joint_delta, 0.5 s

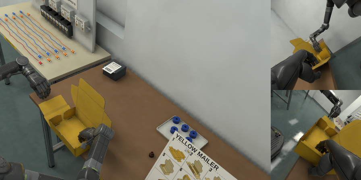R joints 46 25 -52 76 81 -71 -62, 476 -72 16, 1 4 -100, -4 100 4, 66, tips 15 7 124, 21 87 125, 4 88 125, -12 87 122, -27 90 109. L joints 30 44 -15 65 114 -93 -91, 446 309 87, 4 -53 -85, -7 85 -53, 27, tips 15 -26 124, 21 -68 125, 4 -68 125, -12 -68 121, -27 -70 109. Torso joints 314. Base. Camera -30 -772 1171, 57 49 -66, 72 -68 12

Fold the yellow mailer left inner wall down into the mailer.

R500496490487485500504499t500500500i499500500m499499502r500500500 L504482474477493517473499t500499500i500500500m500500500l500500500 B500500500
